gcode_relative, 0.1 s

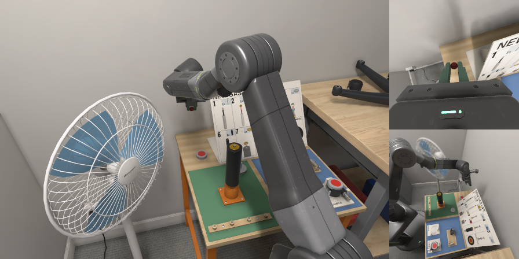R 603 -458 226, 22 -42 -88, -89 -46 0, 17. Base. Camera 167 347 765, 38 -72 -58, -89 -45 -3

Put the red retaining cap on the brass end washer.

G91 G1 X-19.2 Y12.3 Z5.1 A0.4 B0.2 C1.1 S0.5
